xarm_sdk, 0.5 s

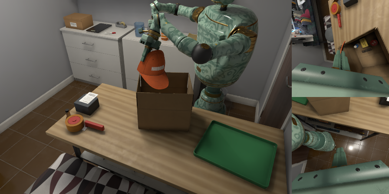R 356 -302 351, 10 42 -90, 97 -23 0, 0. L 566 142 414, 48 24 -84, -76 -37 -54, 2. Base. Camera 808 1129 919, -20 -78 -60, -97 26 -2
right.set_servo_cartesian([355.5, -301.8, 351.3, 179.9, -25.8, 76.5])
right.set_gripper_position(0)
left.set_servo_cartesian([566.0, 141.9, 413.9, -147.3, 0.3, -63.8])
left.set_gripper_position(14)
base.move(0.0, 0.0, 0.0)

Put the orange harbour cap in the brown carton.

right.set_servo_cartesian([355.4, -302.0, 351.3, 179.9, -25.8, 76.5])
left.set_servo_cartesian([565.8, 141.8, 414.1, -147.3, 0.4, -63.8])
left.set_gripper_position(0)
base.move(25.7, -67.3, 12.0)
